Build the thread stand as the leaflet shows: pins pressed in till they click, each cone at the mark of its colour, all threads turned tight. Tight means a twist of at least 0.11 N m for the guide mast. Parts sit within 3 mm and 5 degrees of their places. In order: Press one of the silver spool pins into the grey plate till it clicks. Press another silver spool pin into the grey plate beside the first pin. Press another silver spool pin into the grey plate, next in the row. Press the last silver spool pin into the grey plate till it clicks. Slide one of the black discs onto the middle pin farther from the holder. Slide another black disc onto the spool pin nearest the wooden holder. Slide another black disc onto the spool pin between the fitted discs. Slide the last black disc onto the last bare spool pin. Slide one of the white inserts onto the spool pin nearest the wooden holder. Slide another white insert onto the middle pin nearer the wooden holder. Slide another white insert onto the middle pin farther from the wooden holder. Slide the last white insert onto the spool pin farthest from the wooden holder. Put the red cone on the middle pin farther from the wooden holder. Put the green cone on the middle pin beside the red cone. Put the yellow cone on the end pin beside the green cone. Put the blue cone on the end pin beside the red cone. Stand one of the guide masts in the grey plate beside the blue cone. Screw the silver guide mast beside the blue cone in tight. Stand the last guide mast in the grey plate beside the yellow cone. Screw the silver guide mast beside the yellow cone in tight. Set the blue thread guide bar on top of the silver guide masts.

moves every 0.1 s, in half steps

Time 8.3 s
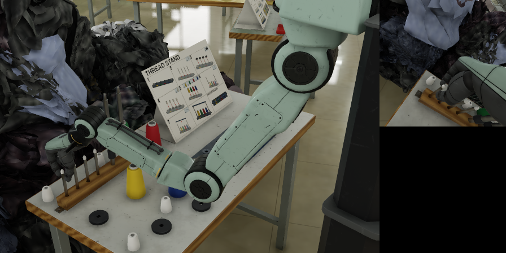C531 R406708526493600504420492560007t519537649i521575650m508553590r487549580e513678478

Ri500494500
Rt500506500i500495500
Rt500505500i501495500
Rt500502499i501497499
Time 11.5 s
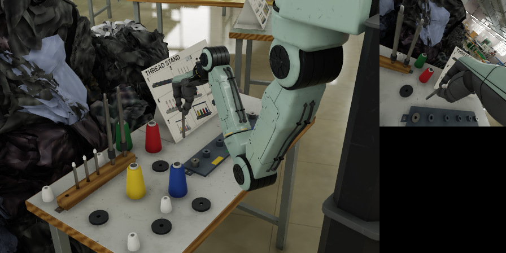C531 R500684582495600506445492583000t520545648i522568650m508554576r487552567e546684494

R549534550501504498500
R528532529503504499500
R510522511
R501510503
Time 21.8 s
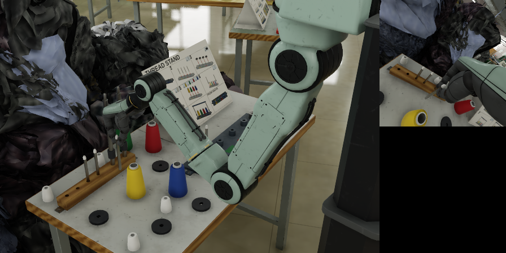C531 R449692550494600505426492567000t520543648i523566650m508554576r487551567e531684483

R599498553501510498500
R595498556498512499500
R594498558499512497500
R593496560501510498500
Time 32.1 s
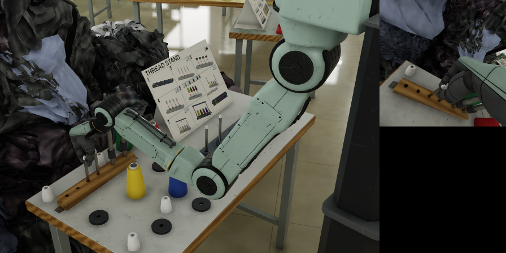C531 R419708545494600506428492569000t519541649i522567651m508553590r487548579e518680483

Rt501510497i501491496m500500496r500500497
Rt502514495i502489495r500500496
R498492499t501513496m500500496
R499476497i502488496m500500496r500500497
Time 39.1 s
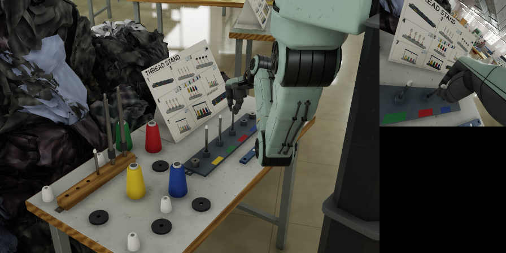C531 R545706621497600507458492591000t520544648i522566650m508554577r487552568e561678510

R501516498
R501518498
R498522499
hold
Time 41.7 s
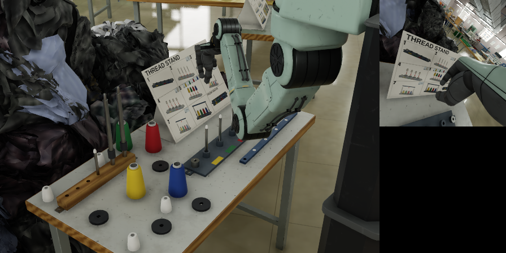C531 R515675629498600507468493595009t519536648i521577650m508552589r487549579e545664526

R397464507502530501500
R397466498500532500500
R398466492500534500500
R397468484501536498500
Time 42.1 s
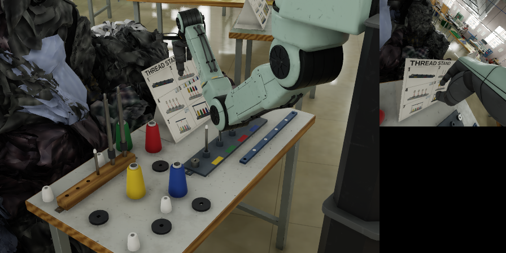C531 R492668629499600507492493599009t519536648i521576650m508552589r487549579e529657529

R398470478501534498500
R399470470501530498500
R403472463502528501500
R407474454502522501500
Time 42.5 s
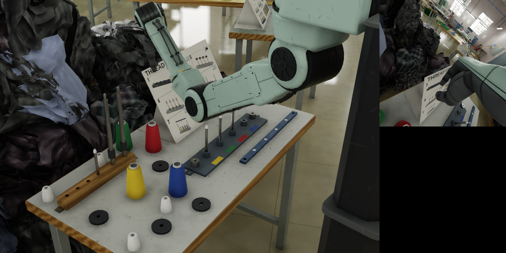C531 R470661623501600507517493598009t519536648i521576650m508552590r487549579e512648527

R411474445500516500500
R415476437
R420478431
R428482424498500499500
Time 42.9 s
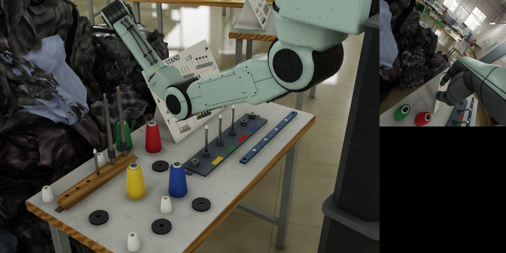C531 R451656610501600508524492597009t519536648i521576650m508552590r487549579e499643521

R432484419
R437486413
R443490409500500500500
R450496405
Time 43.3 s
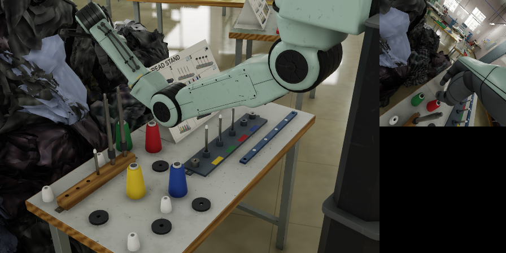C531 R437653591501600508524492597009t519536648i521576650m508552590r487549579e491644511

R456502402
R463510401
R469518401
R475532404
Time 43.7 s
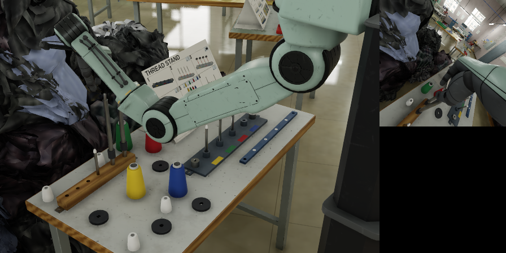C531 R429655569501600508524492597009t519536648i521576650m508552590r487549579e487648499

R480548411
R489568435
R495584458
R500598482
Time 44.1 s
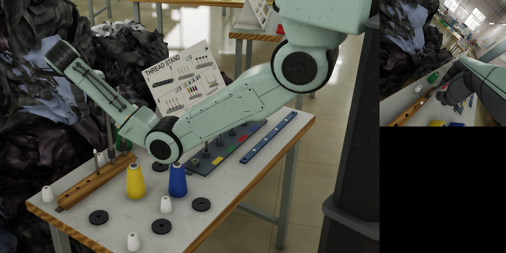C531 R426669554502600508524492597009t519536648i521576650m508552590r487549579e490657489

R500604496
R500600500
R500592500
R500570500
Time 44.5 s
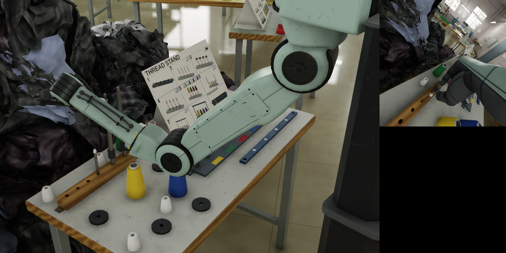C531 R426691553502600507524493597009t519536648i521576650m508552590r487549579e496664486

R500544500
R500520500
hold
hold
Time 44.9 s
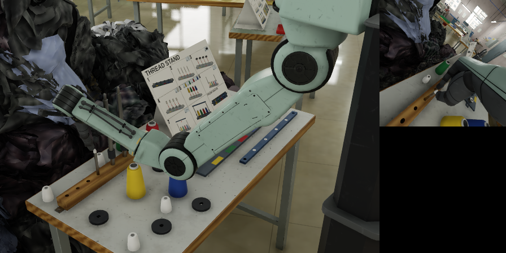C531 R426697553502600507524493597009t519536648i521576650m508552590r487549579e497666485

hold
R503514499
R503532499
R503544499
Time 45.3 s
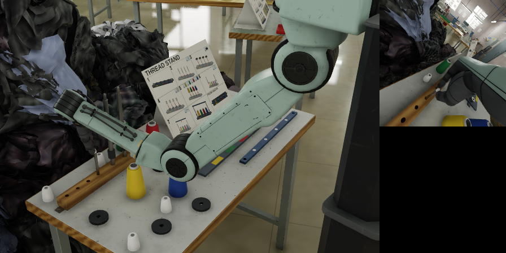C531 R426700553502600507524493597009t519536648i521576650m508552590r487549579e498667485

R500544500
R500534500
R500522500
hold
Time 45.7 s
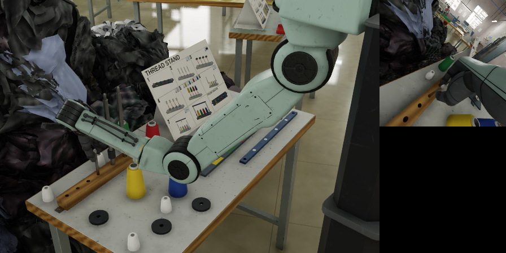C531 R426708553502600507524493597009t519536648i521576650m508552590r487549579e500668484

hold
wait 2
R500500500t500502500i500496500
Rt500504500i500494500
Ri500494500
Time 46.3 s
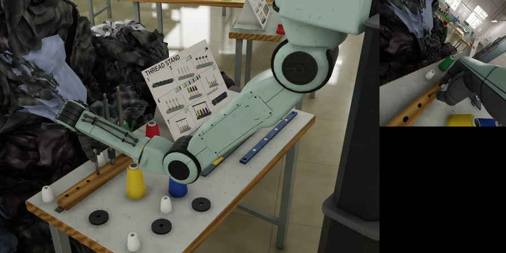C531 R426708553502600507524493597006t519538648i521573650m508552590r487549579e500668484

Rt500504500i501494500
Rt500504500i501494500
Ri501494500
Rt500501500i500497499
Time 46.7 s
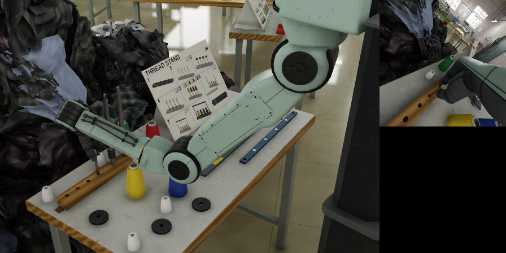C531 R426708553502600507524493597000t519541649i522567651m508552590r487549579e500668484

Rt501506498i501493497m500500498r500500499
Rt501511496i502489495m500499496r500500496
Rt501513496i502488495
R500492500i502488496m500500496r500500496
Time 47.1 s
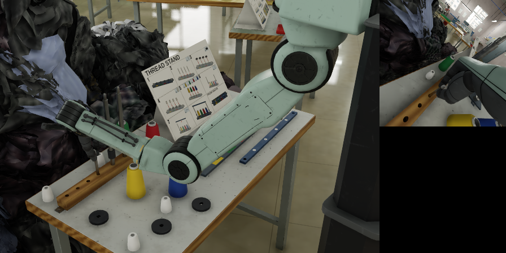C531 R426708553502600507524493597000t520542648i522566650m508552586r487549576e500668484

R500480500m500500496r500500497
R500466500m500500496r500500497
R500456500m500500496r500501497
R500448500
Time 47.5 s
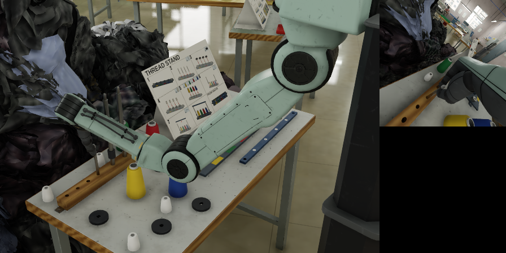C531 R426702553501600507524492597000t519542648i522566650m508552581r487549572e499667485

R500446500m500500496r500501497
R500446500
R500446500m500501497r500501497
R500444500
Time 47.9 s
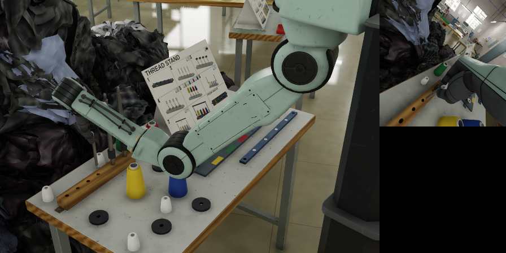C531 R426690553501600507524493597000t519542648i522566650m508552577r487550569e496665486

R499442502
R500436504
R500420509500498500500
R501410522500496500500
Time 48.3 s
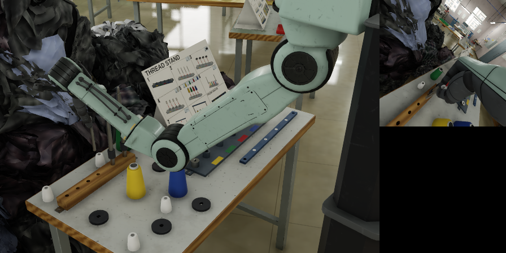C531 R426675554501600508524492597000t519542648i522566650m508553576r487551568e492660488

R503408541500494500500
R509414560498494499500
R513422575498494499500
R520434585500494500500
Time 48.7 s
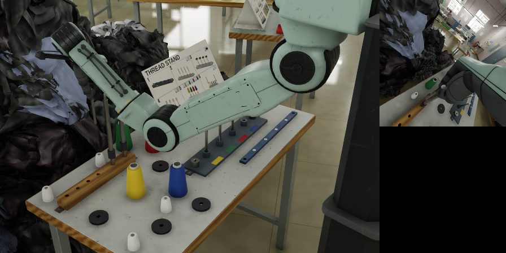C531 R427656566501600507519493598000t519542648i522566650m508553576r487551568e487650498

R524444591502492501500
R529454593502492501500
R536462597500492500500
R542472597502490501500
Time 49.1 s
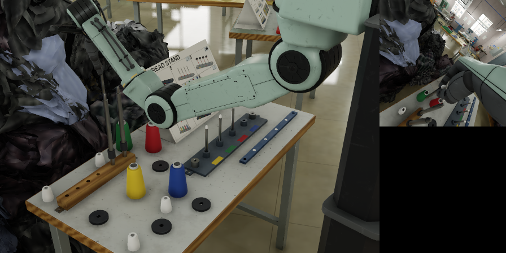C531 R434645587501600507513493599000t519542648i522566650m508553576r487551568e489641511

R548478596502490501500
R553486594502490501500
R558490592502490501500
R565498586501490503500
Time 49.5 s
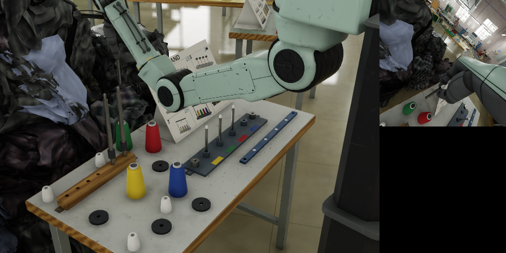C531 R443642605501600507506493600000t519542648i522566650m508553576r487551568e496637523

R572502583501490503500
R576510578502490501500
R580514573502490501500
R584518566502490501500
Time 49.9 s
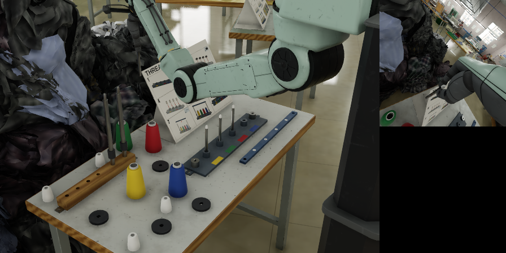C531 R462644625500600507497493600000t519542648i522566650m508553576r487551568e508637533

R589522560502490501500
R592526554502490501500
R594528549502490501500
R596532541500490500500
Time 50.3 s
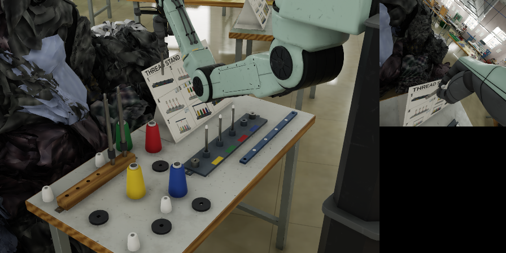C531 R482649638499600507489493599000t519542648i522566650m508553576r487551568e521640538

R597534535500490500500t502512497m500501499r500501500
R597538528500490500500
R599540525499490502500
R600544518502492501500
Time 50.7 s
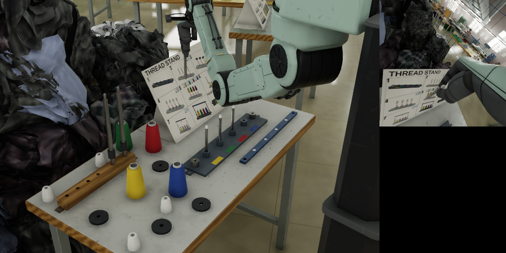C531 R503658644498600507482493598000t520543649i522566650m508554576r487552568e536646540

R598546513502492501500
R596548508500492500500
R596552503500492500500
R592558497500492500500
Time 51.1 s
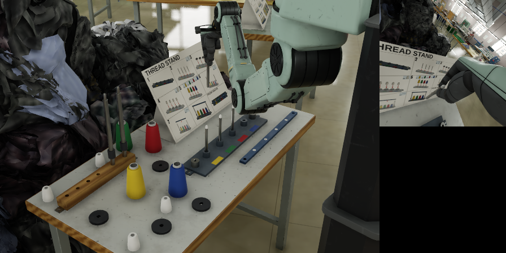C531 R525669646498600507475492597000t520543649i522566650m508554576r487552568e549652538

R589560494500494500500
R581564492500496500500
R569568490500496500500
R550564493500496500500
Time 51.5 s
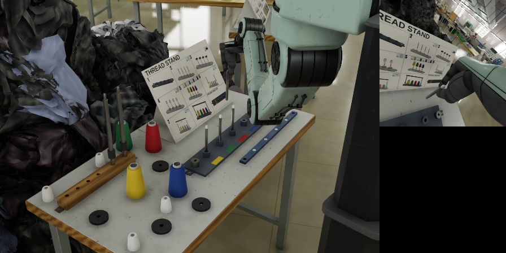C531 R543683645497600507471492595000t520543649i522566650m508554576r487552568e559659533

R527548495
R511530496500498500500
hold
hold
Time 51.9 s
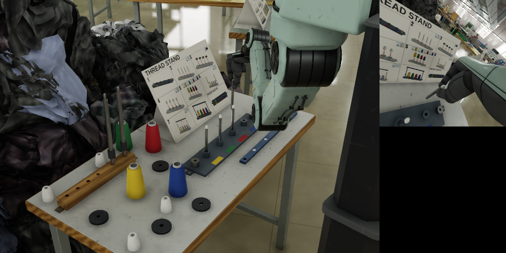C531 R546691644497600507470492595000t520543649i522566650m508554576r487552568e561661531

hold
R509506495
R520512490
R537516482498500499500
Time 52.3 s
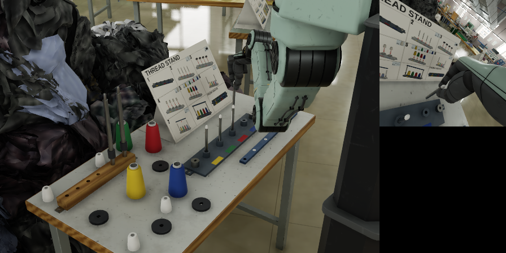C531 R548692643497600507470492595000t520543649i522566650m508554576r487552568e562663530

R548516478
R544518481497500501500
R531520486
R515520492
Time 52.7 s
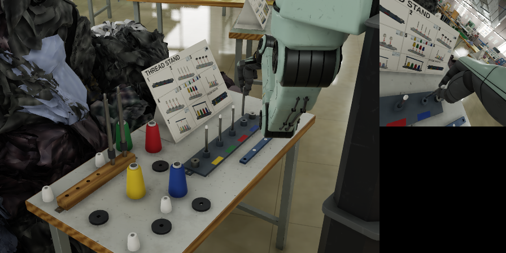C531 R557696639497600506470494595000t520543649i522566650m508554576r487552568e566665527

R504520497
R500518500
R500518500
R500518500
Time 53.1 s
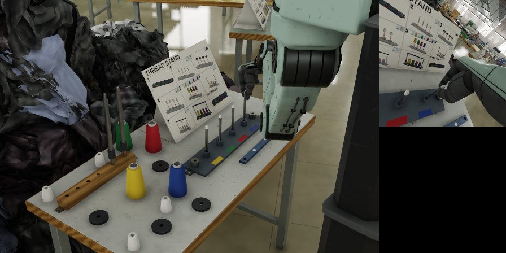C531 R558700639497600505470494595000t520543649i522566650m508554576r487552568e566666526

R498516499
R498508499
hold
hold
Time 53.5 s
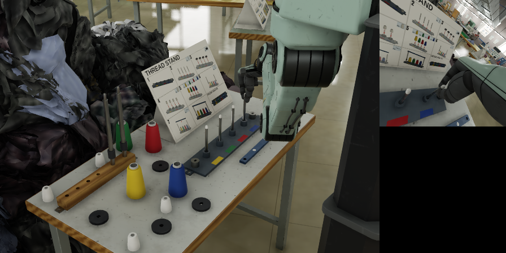C531 R558703639497600505470494595000t520543649i522566650m508554576r487552568e566667525

R500506500t503519493i503481492m500500501
R500514500t504527489i505473488
R500516500t504528488i505473487
R500516500i505472487
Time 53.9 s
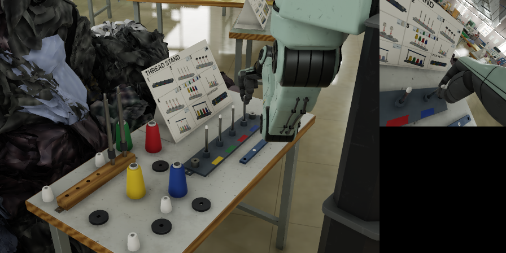C531 R558706639497600505470494595000t520544648i523566650m508554577r487552568e566667525

R501514498m500500499
R501514498i505471487
R499518497
R499520497
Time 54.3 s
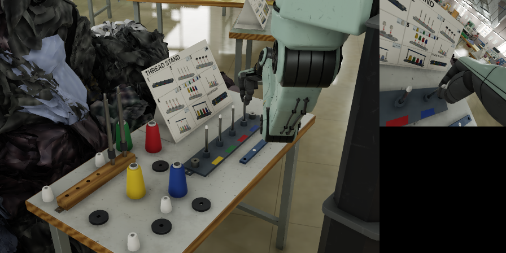C531 R558706639497600506470493595000t519544648i522566650m508554576r487552568e566667524

hold
hold
R501508498
R499500497
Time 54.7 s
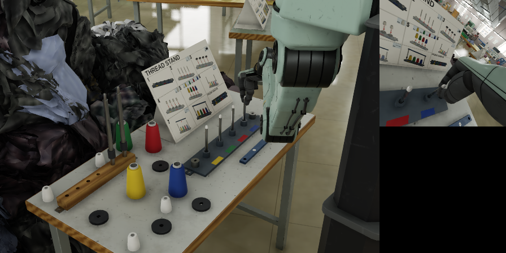C531 R558706639497600506470493595000t519544648i522566651m508554576r487552568e566667524

R498500499
hold
R501500498
hold
Rt504520493i504477491
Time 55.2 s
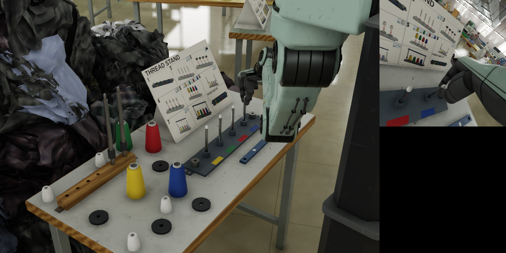C531 R558706639497600506470494595000t519544648i522566651m508554576r487552568e566667524

R501498498t501507498i501492498
Rt499500500i499500500
R496496498t499499500i498500500
R498490499i499500499
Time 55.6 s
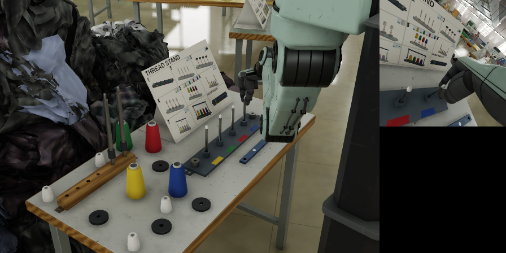C531 R558706639497600505470494595000t519543648i522568652m508554576r487552568e566667524

R500480500t500499500i499500499
R500470500t500497500i499502499
R500456500t500493500i499508499m500498503r500499503
R500448500t501493500i499510498m500499505r500499506
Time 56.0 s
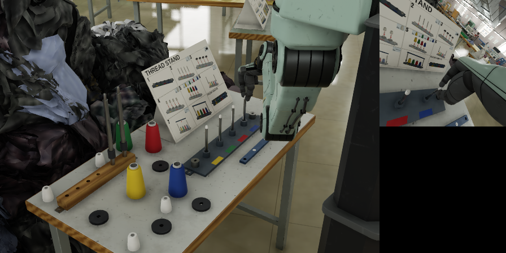C531 R558699639497600506470494595004t519539648i521571650m508554576r487551568e566666526

R500456500t500496500i499506499m500499509r500499506
R500472500t501500500i500501500m500500508r500499507
R500486500m500501505r500499506
Rt500501501m500500503r500498505
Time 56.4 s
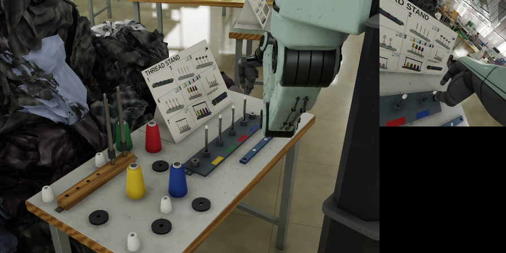C531 R558693639497600506470494595010t519536648i521577650m508553586r487550577e566665527

Rm500500503
hold
hold
Rt500495501i500507502m499500506
Rt500480503i501522504m499503524
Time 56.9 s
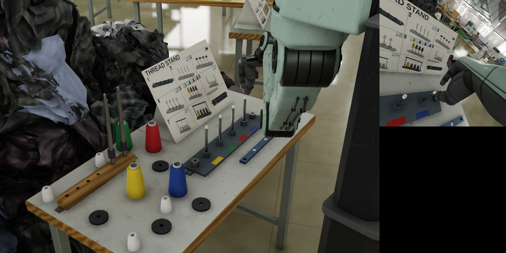C531 R558693639497600505470494595011t519535649i521578650m508552590r487548580e566665527

Rt500464501i504536502m498527549
Rt500460498i508537498m499563552
Rt500470496i507526496m500561533
Ri506512497m502541510
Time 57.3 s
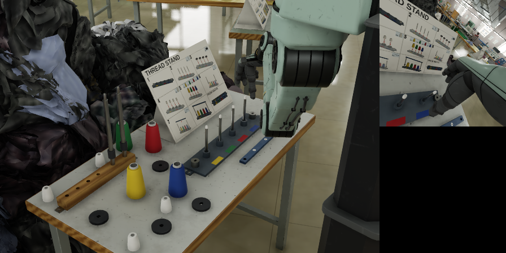C531 R558693639497600505470494595103t519492649i528621651m506607650r487548580e566665527

Rm502519500
hold
R501496498t500503501i500496501m501498499
R499486493t500506501i500493501m500492500
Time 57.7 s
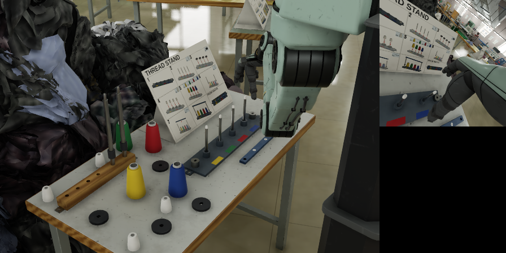C531 R558692639497600505470494595115t519488648i531624650m508624650r487548580e566665527

R494476484500498500500t500510501i500491500m500489500
R483472457500494500500t500511500i500490499m500489500
R471476431498492499500t500510500i500490500m500489500
R459490414498492499500t500510500i500490500m500489500
